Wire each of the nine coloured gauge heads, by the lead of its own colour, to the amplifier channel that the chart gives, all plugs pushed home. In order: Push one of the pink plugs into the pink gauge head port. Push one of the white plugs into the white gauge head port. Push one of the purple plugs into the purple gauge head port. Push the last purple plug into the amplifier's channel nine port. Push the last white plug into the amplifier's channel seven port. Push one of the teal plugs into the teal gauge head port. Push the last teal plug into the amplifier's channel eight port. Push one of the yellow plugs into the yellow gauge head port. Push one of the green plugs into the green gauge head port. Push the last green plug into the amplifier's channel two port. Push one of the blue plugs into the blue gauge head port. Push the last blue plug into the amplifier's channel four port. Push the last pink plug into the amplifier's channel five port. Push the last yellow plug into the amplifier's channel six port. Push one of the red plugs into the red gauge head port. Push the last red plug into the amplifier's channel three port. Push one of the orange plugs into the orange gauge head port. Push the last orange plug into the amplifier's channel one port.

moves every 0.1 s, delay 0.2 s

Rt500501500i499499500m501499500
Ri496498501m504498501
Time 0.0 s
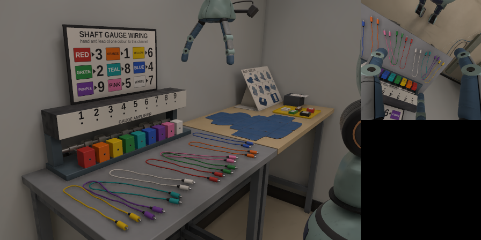C516 R523511438500600500435500424142t500418647i571541647m429541647e601451399

Rt500520506i483490505m517490505
Rt500525507i483490505m517490505
Rt500525506i483490504m517490504
Rt500529501i483490502m517490502
Rt500532497i483490501m517490501
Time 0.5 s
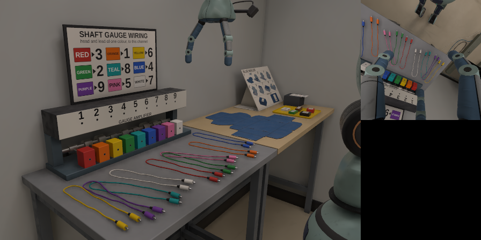C516 R523511438500600500435500424116t500435652i558533651m442533651e601451399

Rt500532494i484491500m516491500
Rt500530490i488493499m512493499
Rt500529486i491495498m509495498
Rt500527483i494497497m506497497
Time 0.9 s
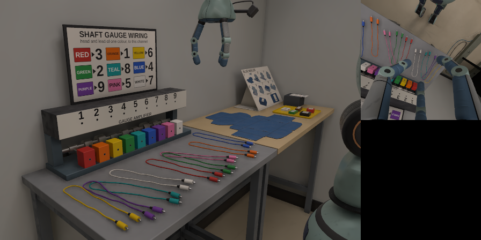C516 R523511438500600500435500424067t500468652i540523653m460523653e601451399

Rt500524480i495497497m505497497
Rt500520479i495497497m505497497
Rt500516481i495497497m505497497
Rt500512479 B505499500
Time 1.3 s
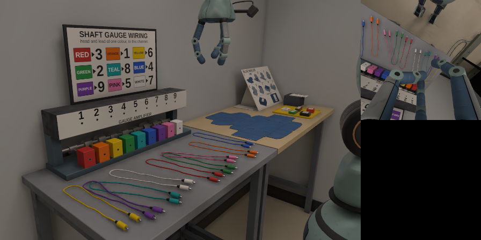C516 R523511438500600500435500424033t500509631i528516650m472516650e601451399

Rt500507489 B517496501
Rt500503494 B533492502
Rt500500496 B544489503
B546488503
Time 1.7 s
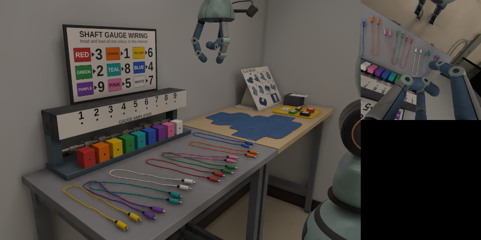C516 R523510439499600501435500424038t500526608i524514647m476514647e599451401

Rt500500496 B541490502
Rt500500496 B528493501
B512497501
Rt500500498
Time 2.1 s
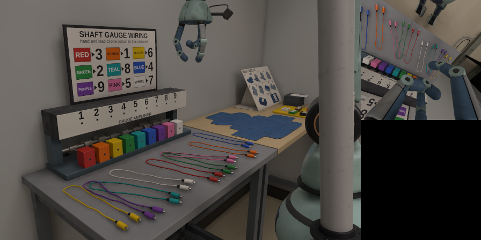C516 R509511457500600500436500423038t500527602i523513647m477513647e588451417

hold
hold
Rt500500501
Rt500500502
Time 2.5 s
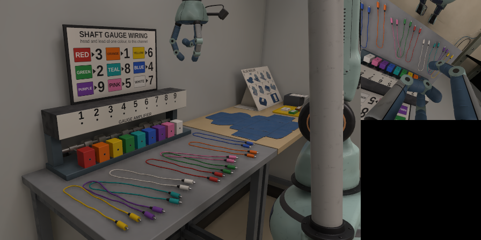C516 R508510458500600500436500423038t500528599i523513647m477513647e586451420

hold
Rt500501502
hold
hold
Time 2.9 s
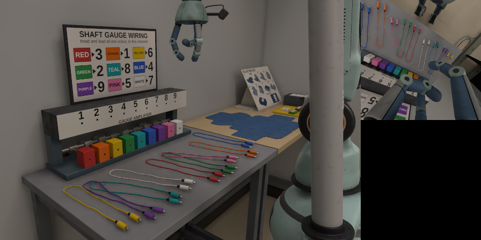C516 R508511458500600500436500423038t500528601i523513647m477513647e586451419

Ri492495500m508495500
hold
Ri493496500m507496500
hold
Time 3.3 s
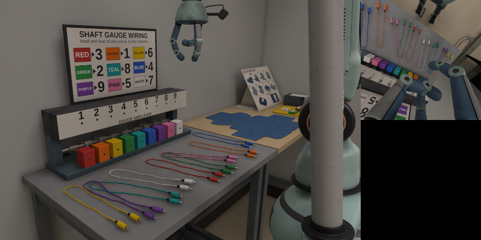C516 R508511458500600500436500423037t500529602i522513647m478513647e586451419

hold
hold
hold
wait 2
R503507504501502499500
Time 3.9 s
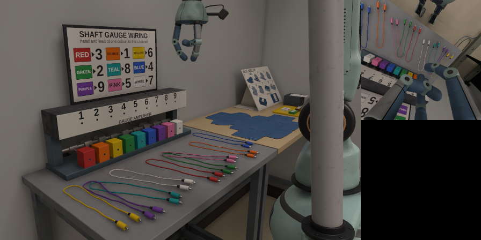C516 R508511458500600500436500423026t500529602i515509647m485509647e586451419

R507515509502504498500
R511525514503507498500
R515533518504510497500
R517540521505513495500
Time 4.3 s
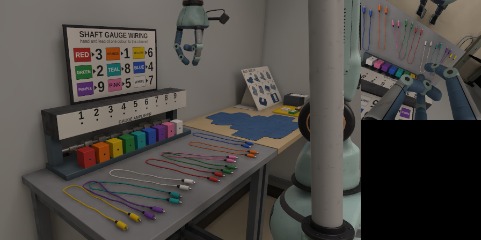C516 R509514460501600502434502425026t500529602i515509647m485509647e586451419

R518547523505515493500
R518549524505517492500
R518548524506517492500
R518550523506517492500
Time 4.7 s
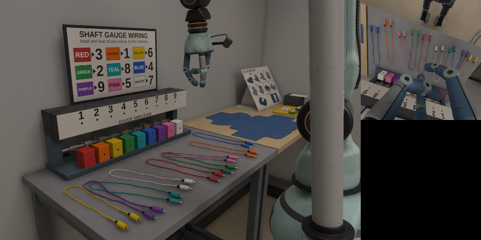C516 R518533470510599507420513441026t500529602i515509647m485509647e584451420

R517550522505517491500
R516549522504517491500
R516550522504518491500
R516551521503518491500
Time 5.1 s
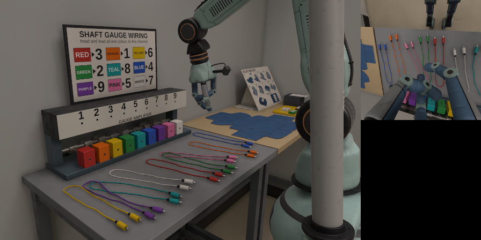C516 R526555480525596509410527465026t500529602i515509647m485509647e573454427

R515552520502517491500
R515552520502516491500
R514552518502515491500
R512547514501513493500
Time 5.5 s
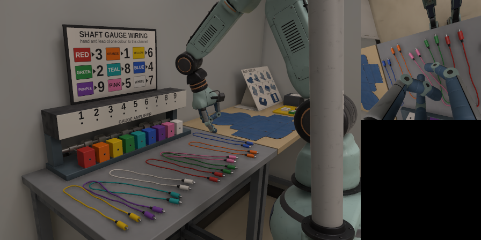C516 R533577489540591503409540490026t500529602i515509647m485509647e558461442

R510540510500510495500
R507531506500506497500
R505523503
R502512501
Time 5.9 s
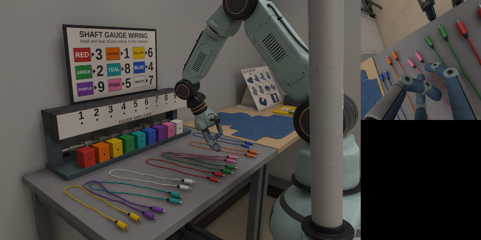C516 R538597495550587495413550506026t500529602i515509647m485509647e546474457

hold
hold
hold
R503501500500508500500
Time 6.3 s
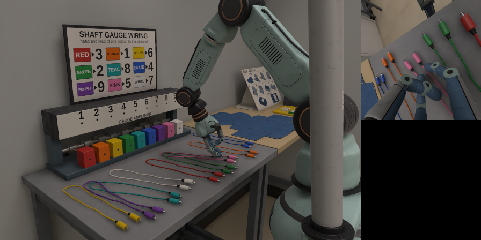C516 R539601495550587495414550507026t500529602i515509647m485509647e544477460

R506502501500516500500
R508503501500518500500
R509504501500516500500
R508506499500510500500
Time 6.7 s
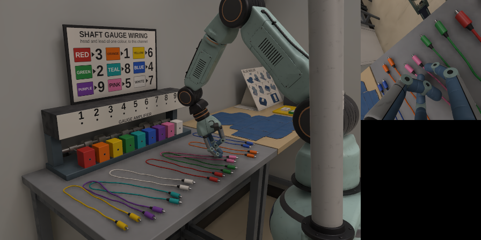C516 R541602495548587488416550520026t500529602i515509647m485509647e545478462

R507509498500504500500
R505509498
R503508499
R501507500
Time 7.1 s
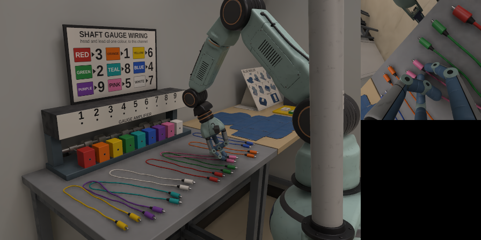C516 R544604495547587482419550530026t500529602i515509647m485509647e546480465

R500507500
R500505500
hold
Ri501503500m500503500
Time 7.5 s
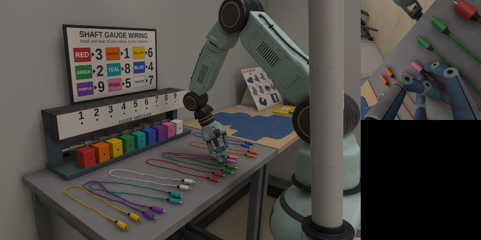C516 R544607494547587482419550530026t500529602i515508647m485508647e545481467

Ri501505501m499505501
Ri501506501m499506501
R500502500i501507502m498507502
R500503500i501508503m498508503
hold
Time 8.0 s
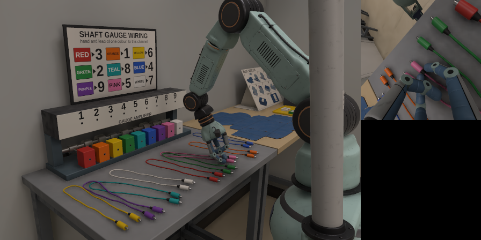C516 R544608494547587482419550530025t500529602i515508646m485508646e545482467

hold
R501504501i486492493m514492493
Ri485492491m515492491
Ri489493493m511493493
Ri490497494m510497494
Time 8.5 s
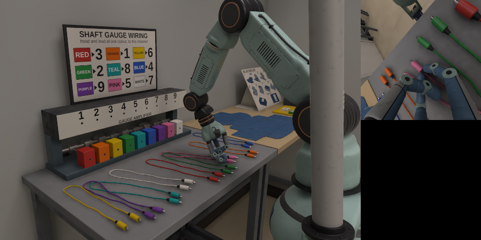C516 R544608495547587482419550530022t500529602i512507646m488507646e545482467

hold
Rt500499498i489498494m511498494
Ri489497494
hold
hold
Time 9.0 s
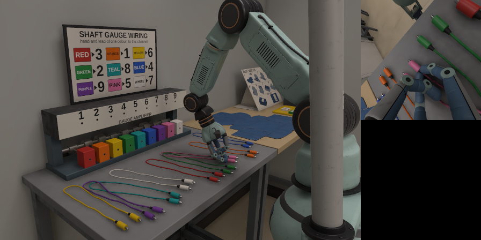C516 R545609495547587482419550530015t500528602i509502643m491502643e545482467

Ri488497494m512497494
Rt500500501i485495490m515495490
Rt500501502i485496490m515496490
Rm515497491
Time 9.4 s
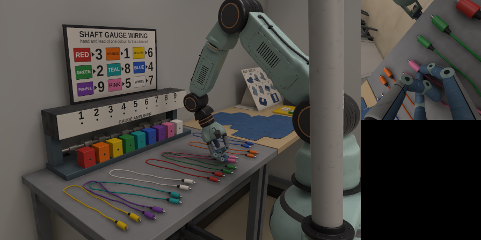C516 R545609495547587482419550530014t500528600i508501642m491501643e545482467

Ri486499492m515499492
Rt500499498
hold
hold
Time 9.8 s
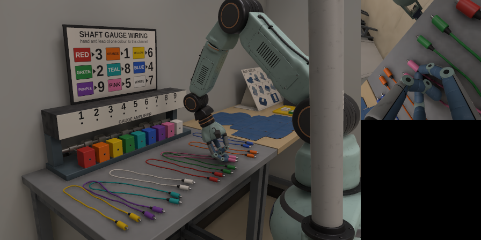C516 R545609495547587482419550530014t500528601i508499641m491499642e545482467

hold
R497491502
R494482504500498500500
R492476507500490500500
R490473509500480500500
R488472510500472500500
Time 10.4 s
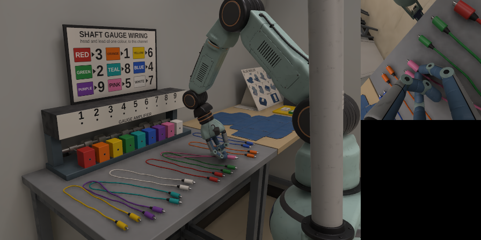C516 R543605496547587483418550529013t500527600i508499641m491499642e546480466

R488473511500468499500
R488477512500466499500
R488481513500465500500
R489485513500465500500
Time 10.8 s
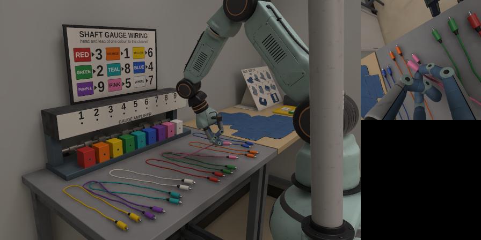C516 R539593500550587501413550497013t500527600i508499641m491499642e547474457

R490487514501465500500
R490491514500465500500
R491494514499466499500
R491498514498466497500
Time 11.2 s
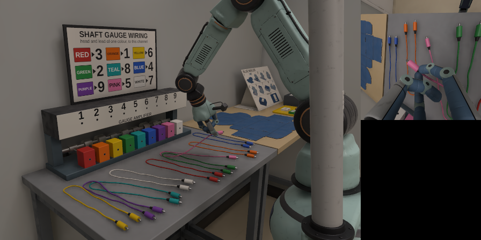C516 R533586507542587527427550454013t500527600i508499641m491499642e550468450

R490500514497466495500
R489503514496467492500
R489504515496467489500
R488506515497468487500
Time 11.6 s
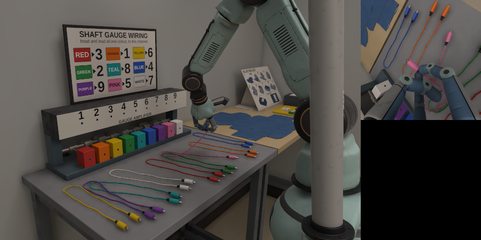C516 R529585513528586542462550422013t500527600i508499641m491499642e553465448

R488508515499468486500
R487509514501469486500
R486510515502469485500
R485510516504470485500
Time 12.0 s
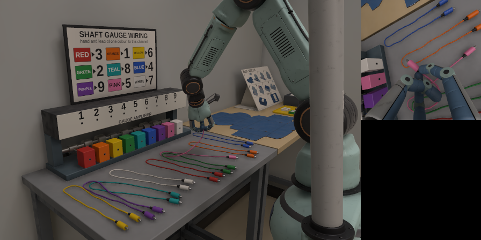C516 R524587519522584549506549413013t500527600i508499641m491499642e551468450

R483511517506469486500
R481512518507469488500
R479512520507470490500
R477512521506475493500
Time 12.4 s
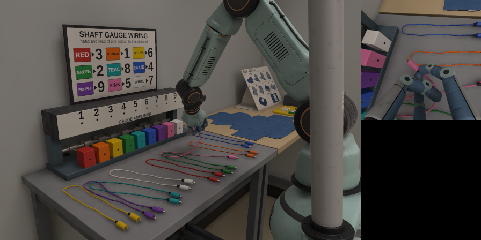C516 R516592527514577563560544433013t500527600i508499641m491499642e546473454

R476511521504482497500
R479508519502490499500
R483505515
R490502508
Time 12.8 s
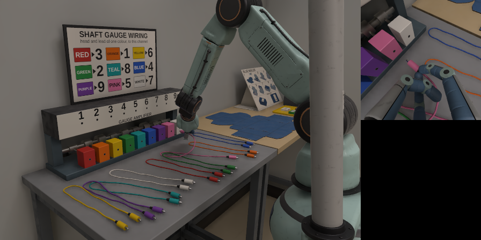C516 R506597536497571571584539464013t500527600i508499641m491499642e541479460

R497501503
R500500500501500501500
hold
R500500500
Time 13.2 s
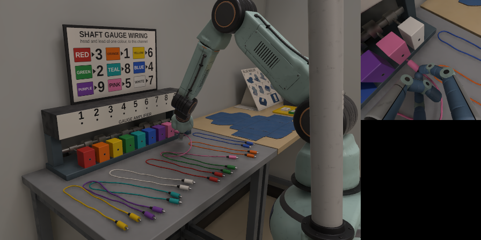C516 R501598540495570571585540466013t500527600i508499641m491499642e539482462

hold
R497501504499501499500
R494502506498501498500
R493502506
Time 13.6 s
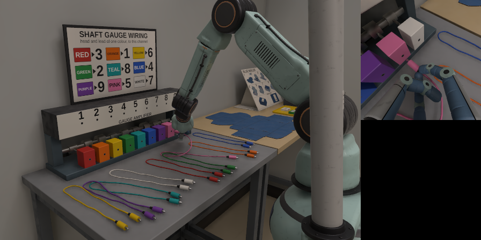C516 R501598540495570571585540467013t500527600i508499641m491499642e539482462

R494501505
R495500504
R496500503
R497499502
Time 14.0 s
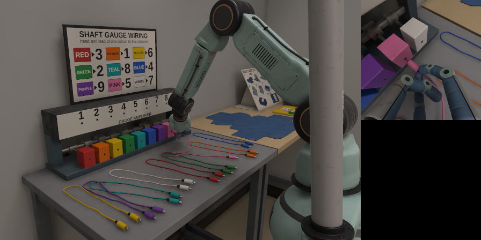C516 R499599543497571570586538465013t500527600i508499641m491499642e538484463

hold
hold
hold
R497500502
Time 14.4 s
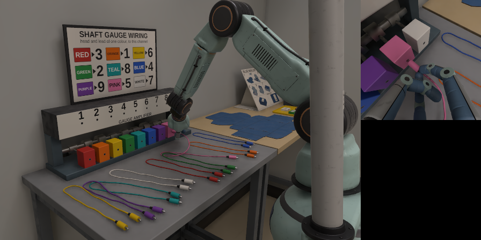C516 R498599543497571570586538465013t500527600i508500641m492500642e538485463

R495500504
R493500505
R492500505
R492499506
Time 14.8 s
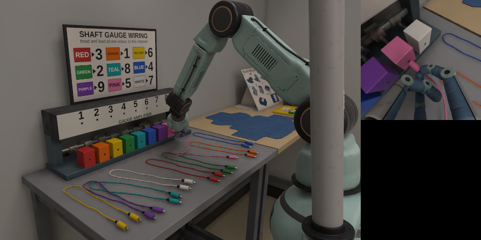C516 R497599544497571570586538465013t500527600i508501642m492502642e537485464

R493500506
R495501505
hold
R500501501t500501501
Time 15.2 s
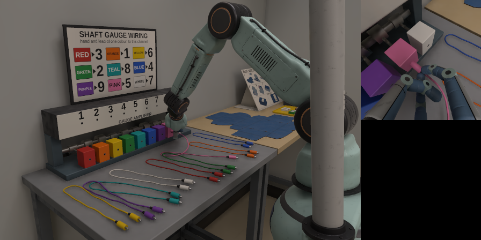C516 R495599545497571570586538465015t500527600i509504642m492504642e537486464

R503502499t500501502
R503502499
Ri486496492m514496492
R501501500t500499498i486498492m514498492
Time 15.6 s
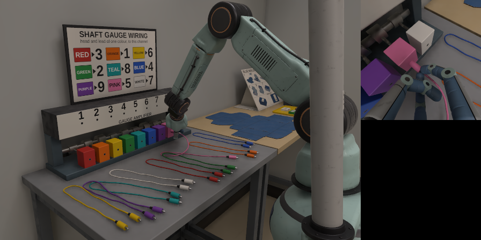C516 R496599545497571570586538465014t500528601i508503642m492503642e537486464

hold
Ri505504500m495503500
Ri507504499m493504499
Ri507504499m493504499
Rt500501501i508505501m492506501
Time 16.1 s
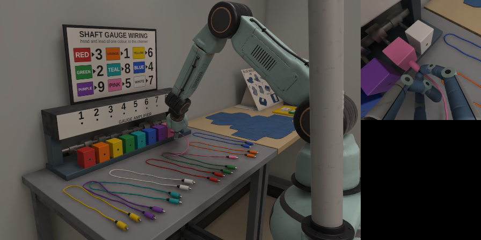C516 R496599545497571570586538465016t500527600i510502641m490502641e537486464

Ri504504504m496504504
Rt500501502i499502503m501502503
Ri496501503m503500503
Ri498501502m502500502
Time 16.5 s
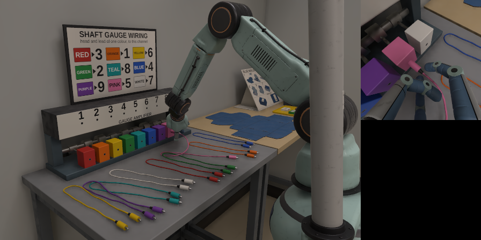C516 R496599545497571570586538465029t500528601i518508643m482508643e537486464

Ri499501502
Rm500501501
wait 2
R505493496
R511486490500501500500
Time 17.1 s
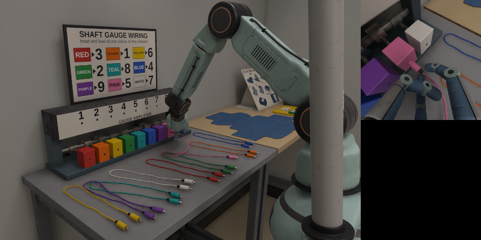C516 R496599545497571570586538465027t500529602i515509646m485509646e537486464

R517478482499503501500
R520473476498507501500
R518472470497517504500
R516475466495527507500
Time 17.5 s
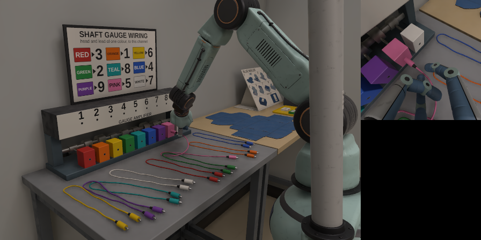C516 R502592539498572570584539462027t500529602i515509646m485509646e541480460

R512480463493532509500
R508484463493533511500
R504488463494533513500
R501492463496533515500
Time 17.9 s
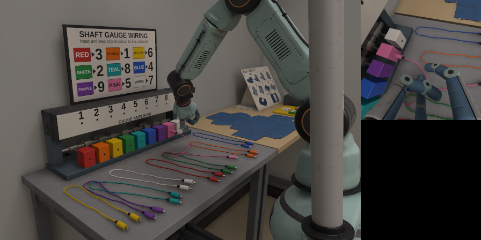C516 R508583526513576564563543436027t500529602i515509646m485509646e546470450

R499494463498533515500
R498497464499532514500
R496499464501532514500
R495500463503533513500
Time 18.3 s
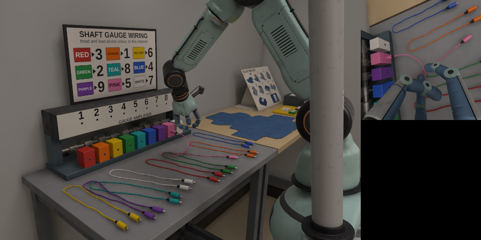C516 R509578508523584549510548413027t500529602i515509646m485509646e548466444

R494502462504534511500
R492504462504534509500
R490506461504535506500
R489507460503535503500
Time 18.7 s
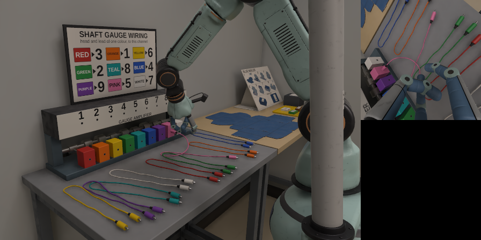C516 R508579494528587542465550420027t500529602i515509646m485509646e548465440

R489509460501535501500
R488511460500534500500
R487513459500535500500
R487515459500535500500
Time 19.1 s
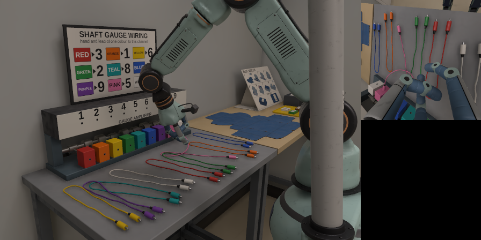C516 R504582474543587526425550456027t500529602i515509646m485509646e540469438

R486519460499534500500
R486522460499533500500
R489523466499529500500
R492523473499524500500
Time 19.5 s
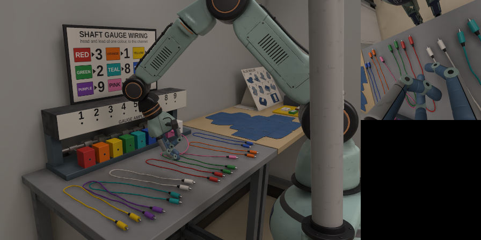C516 R499588458550587505414550492027t500529602i515509646m485509646e531476438

R495523481499515500500
R497520489499508500500
R499512495
hold
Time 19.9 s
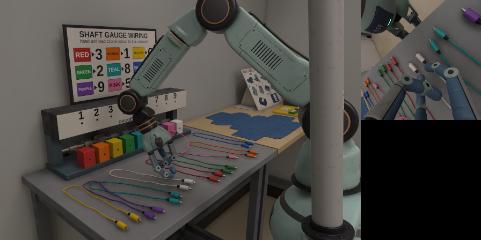C516 R496598446549586488416550521027t500529602i515509646m485509646e525482438

R500500499500500501500
hold
R500500500
R501501501
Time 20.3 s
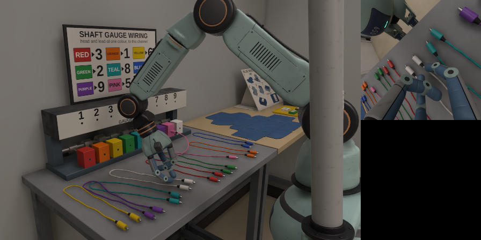C516 R495601444548587486417550524027t500529602i515509646m485509646e523483439

R506505501500504500500
R510509500500508500500
R510510499500506500500
R508510498
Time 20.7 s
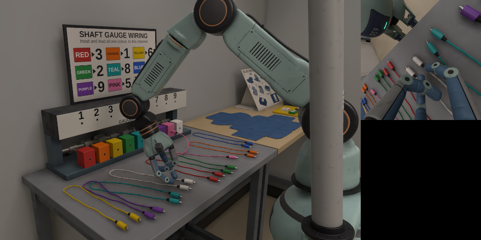C516 R497602444548587484418550527027t500529602i515509646m485509646e524483439

R504509498
R502508499
R501507500
R501507500
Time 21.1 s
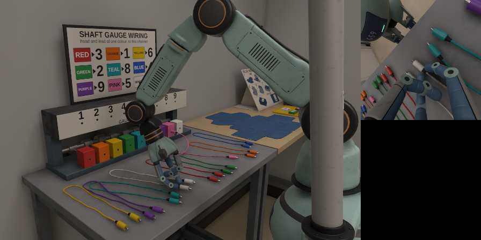C516 R500606444547586483419550530027t500529602i515509646m485509646e523484441

R500505500
Ri501502501m500502501
Ri501505503m499504503
Ri501507503m500507503
